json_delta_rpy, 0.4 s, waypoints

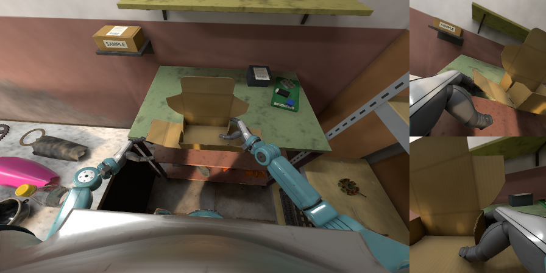R 523 -60 817, 27 79 -54, 95 -13 28, 58, tips 25 12 124, 22 85 125, 4 84 125. L 394 252 818, 29 -84 -45, -96 -29 -7, 59, tips 15 -10 124, 21 -83 126, 4 -84 125. Base. Head 4 57. Camera 140 5 1339, 54 4 -84, 7 -100 0

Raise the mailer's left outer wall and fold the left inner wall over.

{"right": {"position": {"x": -1.2, "y": 1.4, "z": -8.4}, "rotation": {"roll": -0.7, "pitch": 0.3, "yaw": 0.2}, "grip": 0.63, "thumb": {"thumb_x": -10.0, "thumb_y": -3.7, "thumb_z": 0.1}, "index": {"index_x": -0.2, "index_y": -1.7, "index_z": 0.1}, "middle": {"middle_x": 0.0, "middle_y": -0.2, "middle_z": 0.0}}, "left": {"position": {"x": 15.1, "y": -2.5, "z": 34.2}, "rotation": {"roll": 9.1, "pitch": -7.4, "yaw": -13.8}, "grip": 0.62, "thumb": {"thumb_x": 0.0, "thumb_y": 1.1, "thumb_z": 0.2}, "index": {"index_x": 0.2, "index_y": -0.1, "index_z": -0.4}, "middle": {"middle_x": 0.0, "middle_y": 0.2, "middle_z": 0.0}}, "base": {"forward": 0.4, "left": -0.1, "turn_left": 0.0}, "head": {"pan": -0.2, "tilt": 0.0}}
